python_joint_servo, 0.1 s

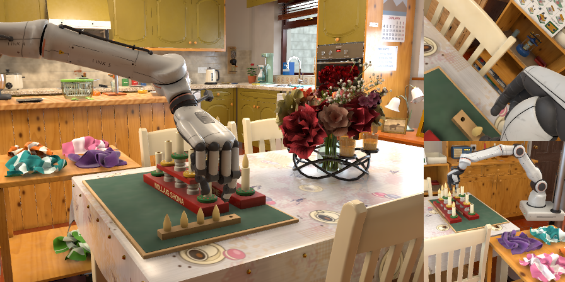R joints -8 32 74 -56 70 56, 776 0 867, -1 0 -100, 62 -78 0, 24, tips 21 35 176, 22 98 178, 9 62 105, -14 58 94, -30 55 85. Torso joints 333. Camera 695 -863 1136, 8 98 -18, 100 -9 -1
arm.servo_j([-0.146, 0.550, 1.299, -0.984, 1.224, 0.971])
arm.gripper.move(0.024)
arm.move_thumb(0.021, 0.035, 0.176)
arm.move_index(0.022, 0.098, 0.178)
arm.move_middle(0.009, 0.062, 0.105)
arm.move_ring(-0.014, 0.058, 0.094)
arm.move_little(-0.030, 0.055, 0.085)
torso.move(0.333)

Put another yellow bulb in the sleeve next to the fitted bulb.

arm.servo_j([-0.146, 0.552, 1.299, -0.985, 1.223, 0.973])
arm.move_thumb(0.021, 0.034, 0.176)
arm.move_index(0.021, 0.098, 0.178)
arm.move_middle(0.008, 0.062, 0.105)
arm.move_ring(-0.014, 0.058, 0.093)
